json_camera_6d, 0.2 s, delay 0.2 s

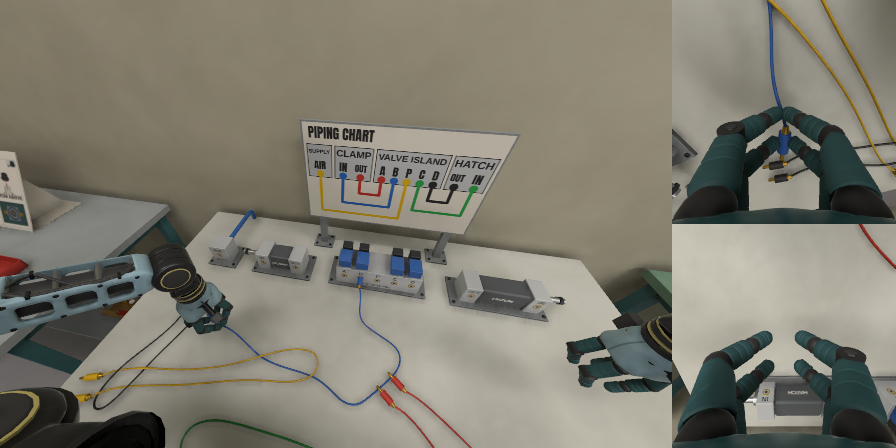R 465 267 405, 0 73 68, -98 -13 14, 22, tips 19 -19 131, 19 19 131, -19 19 131, -19 -19 131. L -304 241 564, 0 73 68, -60 54 -59, 0, tips 19 5 132, 19 -8 131, -19 -11 130, -19 12 130. Base. Head 11 43. Camera 630, 0 -73 -68
{"right": {"position": [0.465, 0.267, 0.405], "rotation": [-0.189, 0.670, -0.718, -0.982, -0.129, 0.139], "gripper": 0.022, "thumb": [0.019, -0.019, 0.131], "index": [0.019, 0.019, 0.131], "middle": [-0.019, 0.019, 0.131], "ring": [-0.019, -0.019, 0.131]}, "left": {"position": [-0.304, 0.241, 0.564], "rotation": [0.800, 0.407, -0.441, -0.600, 0.544, -0.587], "gripper": 0.000, "thumb": [0.019, 0.005, 0.132], "index": [0.019, -0.008, 0.131], "middle": [-0.019, -0.011, 0.130], "ring": [-0.019, 0.012, 0.130]}, "base": [0.000, 0.000, 0.000], "head": [0.191, 0.751]}

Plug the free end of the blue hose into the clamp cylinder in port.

{"right": {"position": [0.465, 0.267, 0.404], "rotation": [-0.190, 0.671, -0.717, -0.982, -0.129, 0.139], "gripper": 0.023, "thumb": [0.019, -0.020, 0.131], "index": [0.019, 0.019, 0.131], "middle": [-0.019, 0.019, 0.131], "ring": [-0.019, -0.019, 0.131]}, "left": {"position": [-0.269, 0.203, 0.610], "rotation": [0.308, 0.651, -0.694, -0.951, 0.210, -0.225], "gripper": 0.000, "thumb": [0.019, -0.023, 0.113], "index": [0.019, 0.031, 0.102], "middle": [-0.019, 0.025, 0.105], "ring": [-0.019, -0.024, 0.106]}, "base": [0.000, 0.000, 0.000], "head": [0.191, 0.751]}
